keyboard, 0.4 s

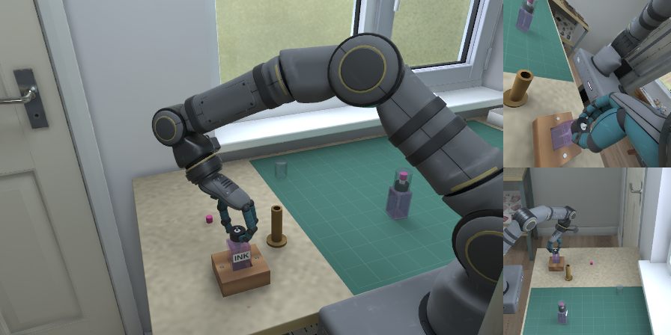R -37 411 534, 0 100 0, 82 0 -57, 21, tips 13 22 104, 21 55 105, 5 55 105. Base. Camera 518, -1 47 88, 100 3 0

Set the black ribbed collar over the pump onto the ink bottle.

> f4 x15
